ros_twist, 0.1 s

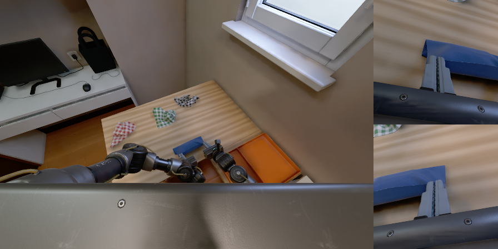R 443 -122 62, 73 38 -56, 46 -89 0, 2. L 363 34 63, 74 37 -56, 45 -89 0, 2. Base. Head 0 58. Camera 118 -1 825, 53 0 -85, 0 -100 0

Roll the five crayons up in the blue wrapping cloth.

right_twist: {linear: {x: 0.000, y: 0.000, z: 0.000}, angular: {x: 0.00, y: 0.00, z: 0.00}}
right_gripper: {position: 0.004}
left_twist: {linear: {x: 0.000, y: 0.000, z: 0.000}, angular: {x: 0.00, y: 0.00, z: 0.00}}
left_gripper: {position: 0.002}
cmd_vel: {linear: {x: 0.000, y: 0.000}, angular: {z: 0.00}}
head: {pan: 0.00, tilt: 0.00}
